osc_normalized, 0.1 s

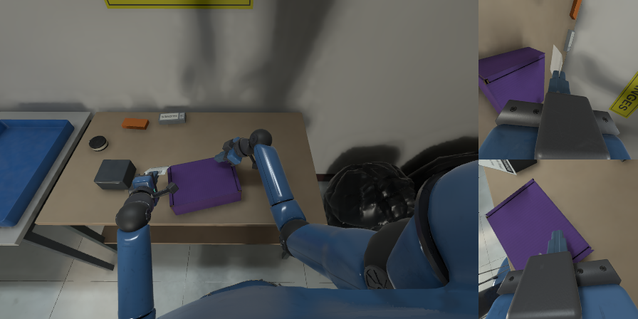R 614 -80 140, 36 61 -71, 86 -51 0, 0. L 556 156 208, 86 -11 -50, 50 -7 86, 0. Base. Camera 100 -20 848, 56 -16 -81, -27 -96 0

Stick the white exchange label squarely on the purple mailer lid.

[0.000, 0.000, 0.000, 0.000, 0.000, 0.000, 1.00, -0.021, -0.158, 0.003, -0.003, 0.001, 0.027, 1.00, 0.000, 0.000, 0.000]
